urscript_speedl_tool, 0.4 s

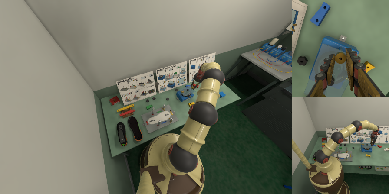R 538 863 705, 1 100 0, 75 -1 -67, 24. Base. Camera 1014, 0 84 55, 100 0 0

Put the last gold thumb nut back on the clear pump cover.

speedl(in_tool([-0.001, 0.002, 0.000, -0.01, 0.01, 1.09]), a=5)
rq_move(218)
set_base([0.000, 0.000, 0.000])
